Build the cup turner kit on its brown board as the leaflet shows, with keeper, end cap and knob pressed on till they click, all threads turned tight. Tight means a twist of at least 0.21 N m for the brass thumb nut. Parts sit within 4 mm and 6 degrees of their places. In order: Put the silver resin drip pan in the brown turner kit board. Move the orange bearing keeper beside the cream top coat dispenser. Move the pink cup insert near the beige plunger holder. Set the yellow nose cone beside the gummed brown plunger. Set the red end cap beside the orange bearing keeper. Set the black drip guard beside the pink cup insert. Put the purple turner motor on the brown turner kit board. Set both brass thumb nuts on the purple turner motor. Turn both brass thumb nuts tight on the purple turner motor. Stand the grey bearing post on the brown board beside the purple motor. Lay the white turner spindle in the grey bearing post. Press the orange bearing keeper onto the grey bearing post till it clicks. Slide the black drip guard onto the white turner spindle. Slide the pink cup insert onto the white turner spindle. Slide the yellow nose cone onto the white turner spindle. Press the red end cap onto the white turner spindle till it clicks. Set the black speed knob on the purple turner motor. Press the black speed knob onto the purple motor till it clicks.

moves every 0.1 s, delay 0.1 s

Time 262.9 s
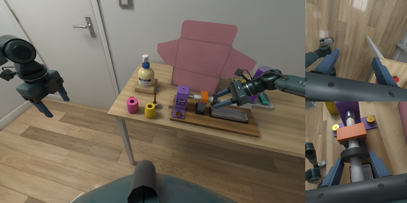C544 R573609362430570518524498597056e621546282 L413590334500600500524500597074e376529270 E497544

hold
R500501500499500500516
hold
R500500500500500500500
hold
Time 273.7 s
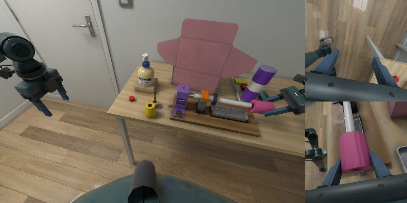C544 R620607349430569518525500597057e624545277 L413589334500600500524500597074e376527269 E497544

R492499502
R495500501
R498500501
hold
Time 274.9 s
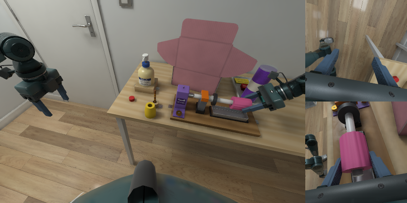C544 R599607355430569518525500597057e625543275 L413589334500600500524500597074e376527269 E497544

R471500507
R480500505
R486500503
R493500502
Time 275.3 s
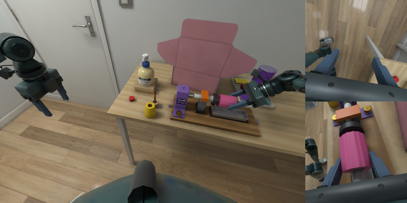C544 R586607358430569518525500597057e623542279 L413589334500600500524500597074e376527269 E497544

R498500500
hold
hold
R500500500500500500516
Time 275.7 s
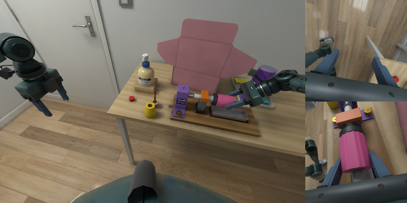C544 R584607359430569518525500597057e623542279 L413589334500600500524500597074e376527269 E497544

hold
hold
hold
hold
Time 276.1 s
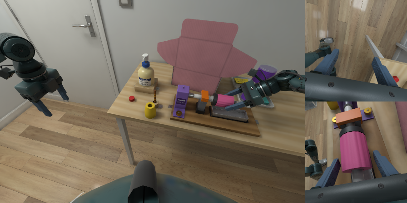C544 R584607359430569518525500597073e623542279 L413589334500600500524500597074e376527269 E497544

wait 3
R507488498
R513474497500499499500
R510465496501497497500
R499465496501494493500
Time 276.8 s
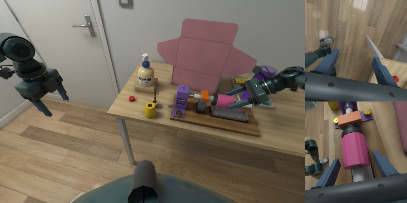C544 R587602358430570517524500597073e624540277 L413589334500600500524500597074e376527269 E497544

R475475499500488485500
R452485502501482478509e481473527
R440489504501478475500
R440489504501478474500
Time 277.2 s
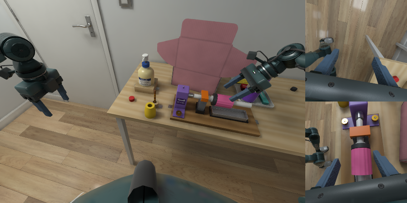C544 R577591358444582508507495600073e621532281 L413589334500600500524500597074e376527269 E497544

R441491502502478474500
R441494499504479474500
R442499496507478475500e446472530
R442504492508478475500
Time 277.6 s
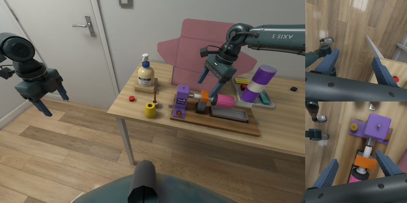C544 R551587358480598498473496596082e603519297 L413589334500600500524500597074e376527269 E497544

R444510487511479476500
R445515483513478478500
R446517482514478480500
R444517483516479482500e429490506
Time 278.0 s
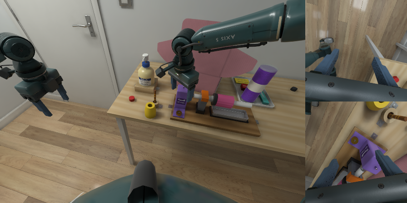C544 R527591353515598513442498581082e577510307 L413589334500600500524500597074e376527269 E497544

R443517483518479483500
R443516483519478484500
R447518485518480486500e437519497
R454519489517482488500e453534501
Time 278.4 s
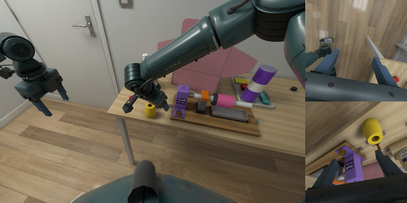C544 R502598346530584545419498558082e545508308 L413589334500600500524500597074e376527269 E497544

R472520498511488493500e476535505
R491520506505495497500e495529507
R500513507e503518506
Re503505502
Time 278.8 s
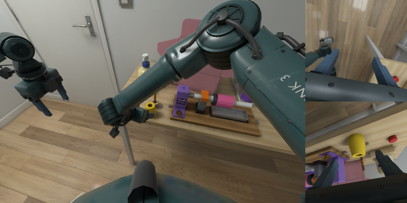C544 R489607344530571564410500543082e532522309 L413589334500600500524500597074e376527269 E497544

hold
hold
R505509509e510513506
R509519518e518530511
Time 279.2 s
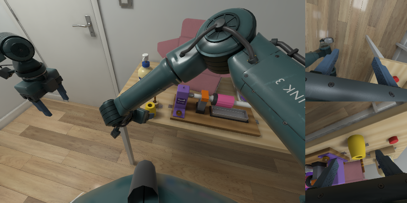C544 R489608345530571564410500543082e532523310 L413589334500600500524500597074e376527269 E497544

R512527524e521538511
R512529525500499500500e517535507
R511528524e512529504 Le500502500
R511525522
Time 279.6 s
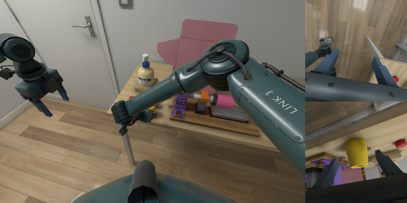C544 R494618354530571564410500543082e540537314 L413589334500600500524500597074e376527269 E497544

R508517517
R505512511
R502506505
hold
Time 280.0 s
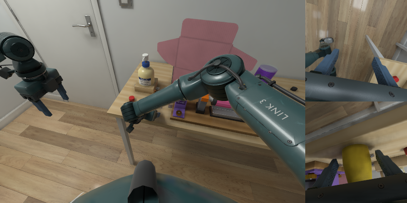C544 R498626362530571564409500542082e541544314 L413589334500600500524500597074e376527269 E497544

hold
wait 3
R500499500
hold
hold
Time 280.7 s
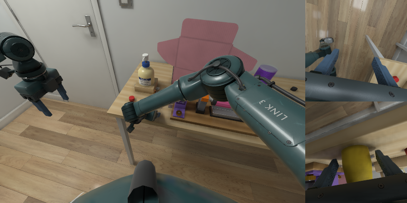C544 R498627362530571564409500542082e541545314 L413589334500600500524500597074e376527269 E497544

hold
R499500500500500500493
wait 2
R500500500500500500493
hold
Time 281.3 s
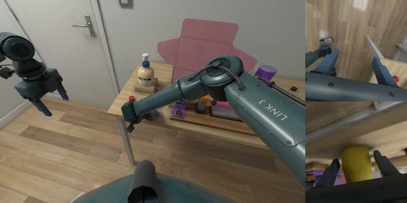C544 R497627362530571564409500542075e541545314 L413589334500600500524500597074e376527269 E497544

R500500500500500500493
hold
R500500500500500500493
hold
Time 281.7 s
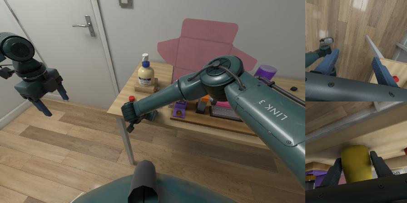C544 R497627362530571564409500542058e541545314 L413589334500600500524500597074e376527269 E497544

R500500500500500500493
hold
R500500500500500500493
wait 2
R500485499499501500500
R499470494498502501500
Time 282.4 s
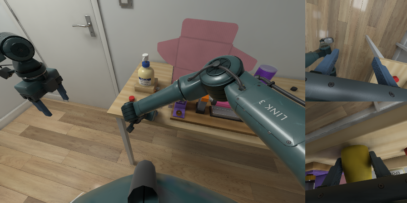C544 R497624362530571563410500543057e542543314 L413589334500600500524500597074e376527269 E497544

R496461477494507504500
R496460460489512507500
R514465458485516510500
R536473464484518513500
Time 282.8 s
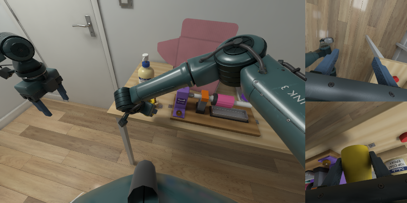C544 R497610350531580551415499553057e546534315 L413589334500600500524500597074e376527269 E497544

R553481474485518514500
R561488483487516514500
R564493488487515513500
R563495491488515513500
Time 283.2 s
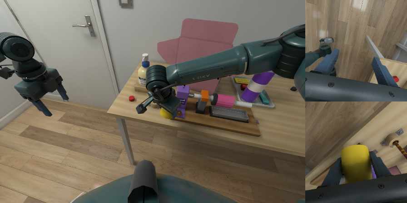C544 R520602340522594527431496572057e574528313 L413589334500600500524500597074e376527269 E497544

R563495491489515513500
R563494491489514513500
R562493492490514513500
R562493493492514513500e551507451
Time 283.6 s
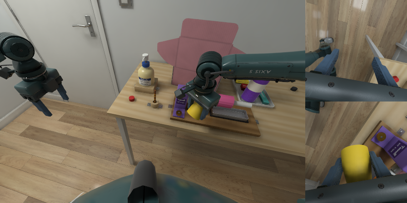C544 R547599337506600507449497586057e605530299 L413589334500600500524500597074e376527269 E497544

R562493494493514514500e544506448
R561493494494514515500e535508450
R561493495495514515500
R562492495496514516500
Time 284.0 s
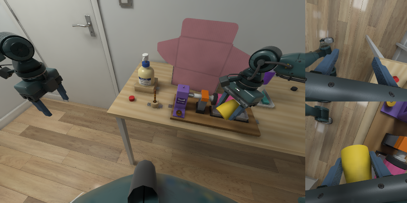C544 R574596334484599499469496595057e624534276 L413588334500600500524500597074e376527269 E497544

R561492495497514516500
R561492496497514516500
R561494499496515516500
R560497504497515517500
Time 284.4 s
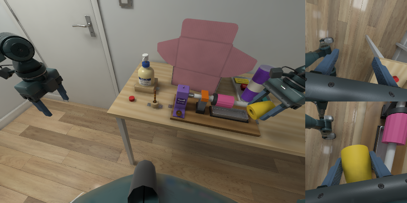C544 R601593332460592500490496599057e632538259 L413589334500600500524500597074e376527269 E497544

R550506513498515517500
R540514523500515516500
R526522532501514515500
R509530538501512513500e480514544
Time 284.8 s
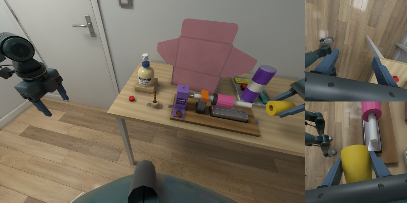C544 R621596339438578510513498599057e631540262 L413589334500600500524500597074e376527269 E497544

R493528533501509508500
R483519521501505503500
R484509509500502501500
R492503502
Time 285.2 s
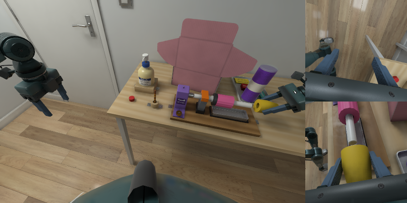C544 R618606350431570518524499597057e625546275 L413589334500600500524500597074e376527269 E497544

hold
hold
R499500500
R495500501
R491501501501500501500
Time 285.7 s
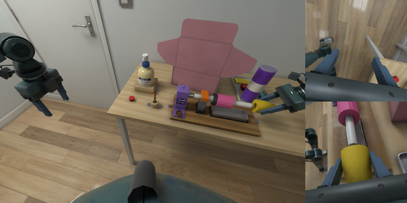C544 R617606350431570518524500597057e625546275 L413589334500600500524500597074e376527269 E497544

R490500501
R491500501
R491500502
R492500502
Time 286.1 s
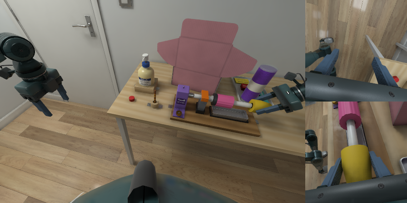C544 R613606351431570518524499597057e626546273 L413589334500600500524500597074e376527269 E497544

R495499502
hold
hold
hold
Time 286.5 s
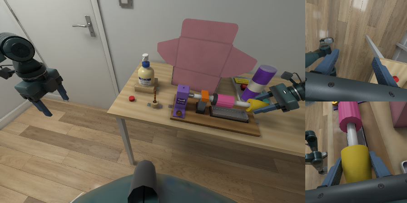C544 R611606352431570518524499597057e626545273 L413589334500600500524500597074e376527269 E497544

R486501504
R472501508
R467500509
R470499508
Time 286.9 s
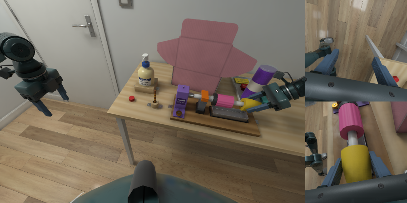C544 R603607354431570518524499597057e626545274 L413589334500600500524500597074e376527269 E497544

R477500506
R484500505
hold
R498500500
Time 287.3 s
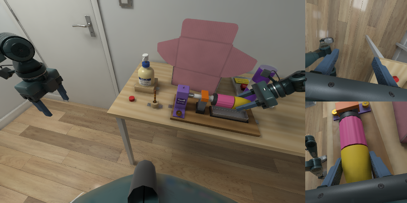C544 R594606356431570518524499597057e625545275 L413589334500600500524500597074e376527269 E497544

hold
hold
hold
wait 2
R501500501
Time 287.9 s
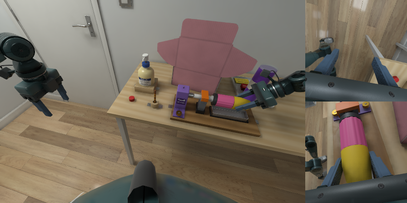C544 R594607356431570518524499597057e625545275 L413589334500600500524500597074e376527269 E497544

hold
R500500500
hold
hold
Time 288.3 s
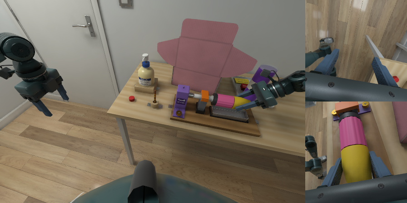C544 R594607356431570518524499597057e625545275 L413589334500600500524500597074e376527269 E497544

hold
R500500500499500500516
hold
hold
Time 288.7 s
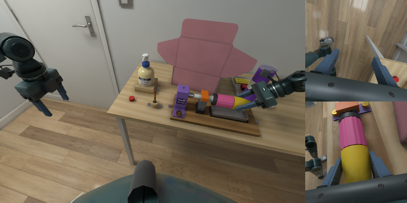C544 R594607356431570518524499597062e625545275 L413589334500600500524500597074e376527269 E497544

hold
hold
hold
R507487498e502491498
R512473497500499500500e504488493
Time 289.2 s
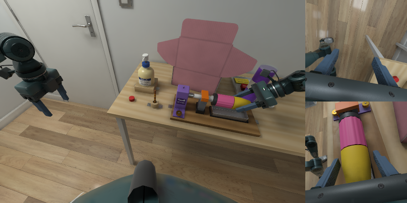C544 R594607356431570518524500597073e625545275 L413589334500600500524500597074e376527269 E497544

R508463495500497498500e505486492
R496461494500494495500
R474462495500488491500
R455468495499482487483
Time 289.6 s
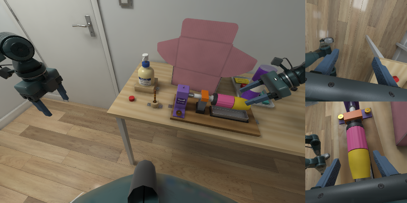C544 R597592354432572515520499598073e627539272 L413589334500600500524500597074e376527269 E497544

R446477495501477484500
R446486495504474482500
R451495495507473481500
R455501497508473481500e477482527
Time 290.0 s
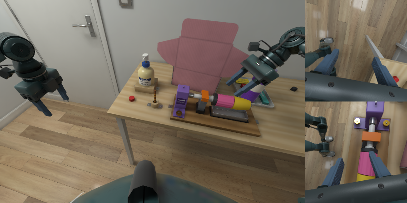C544 R575582352449586497487495599056e622532280 L413589334500600500524500597074e376527269 E497544

R457505497508473481500
R456506498509473481500
R454509500510473482500
R449511503512472483500
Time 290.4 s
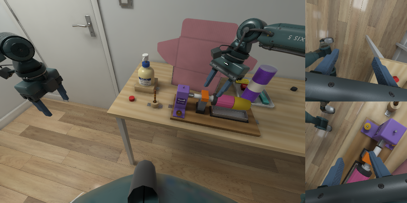C544 R556583351479598494448493585056e611525292 L413589334500600500524500597074e376527269 E497544

R444513505513473486500e457489528
R440515506514475488500e452491527
R439517507515477490500e451496524
R437519508515478493500e449501521
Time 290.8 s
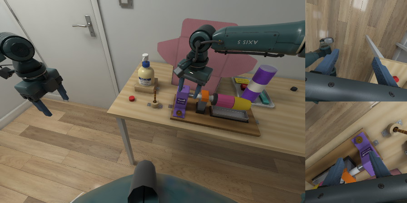C544 R532589353501600510418496556056e592521305 L413589334500600500524500597074e376527269 E497544

R438519510515479494500e449504517
R437519511516479495500e447507514
R437519513516478496500e447509510
R439520516517477496500
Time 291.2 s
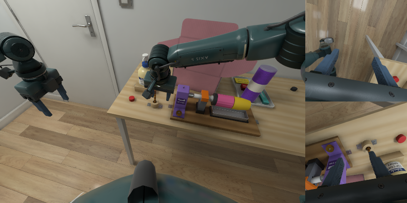C544 R501598357504593536402496521056e563524314 L413589334500600500524500597074e376527269 E497544

R445522524519475498500
R453523531520474500500
R466525538519475501500
R478526539516478502500
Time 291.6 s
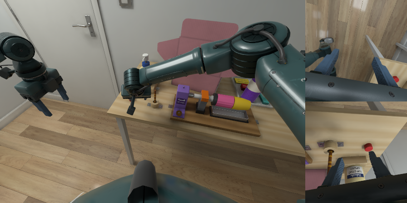C544 R480606366492582557401499488056e550530315 L413589334500600500524500597074e376527269 E497544

R488524532510486502500
R495520521505494502500
R499512511
hold
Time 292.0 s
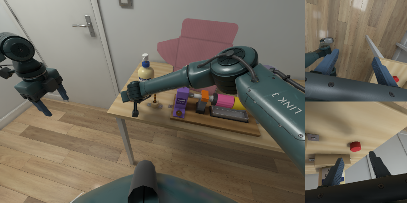C544 R473616378477571566406501466056e546541315 L413589334500600500524500597074e376527269 E497544

hold
hold
R498507510
R494514519
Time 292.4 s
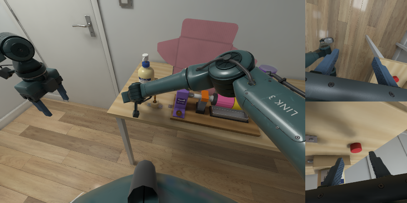C544 R473617379476571566406500466056e546542315 L413589334500600500524500597074e376527269 E497544

R492519521e482528494
R493519519e483531492
R495516515
R496511510
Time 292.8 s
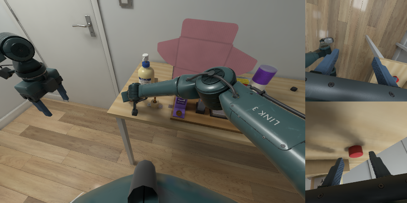C544 R470625388476571566406500466056e539553312 L413589334500600500524500597074e376527269 E497544

R498505505
hold
hold
hold
